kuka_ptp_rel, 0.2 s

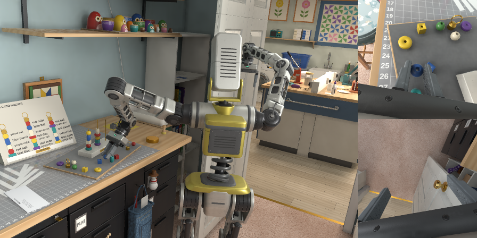R joints 144 20 -127 64 -41 102 -148, 471 -173 394, 0 0 -100, 0 100 0, 110. L joints 36 122 -80 132 66 -83 -20, 66 547 60, -49 45 -75, 68 73 0, 24. Torso joints 424. Base. Camera -1425 215 719, 96 -1 -29, 1 -100 7

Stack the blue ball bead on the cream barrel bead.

R: PTP_REL {A1 0.05, A2 0.04, A3 0.01, A4 0.05, A5 0.01, A6 0.01, A7 0.01}
L: PTP_REL {A1 0.78, A2 3.52, A3 6.92, A4 2.03, A5 -2.47, A6 0.59, A7 -13.27}
L: GRIP(0.0)
